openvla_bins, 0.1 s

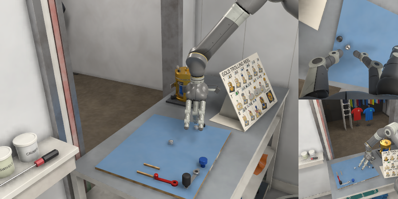R 219 80 1353, 5 91 41, -24 41 -88, 30, tips 0 -28 176, 30 125 157, 0 26 178, -30 124 157. Base. Camera 1522, -4 -91 -41

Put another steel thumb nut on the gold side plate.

128 128 129 129 128 128 49 128 128 128 128 128 128 128 128 128 128 128 128 128 128 128
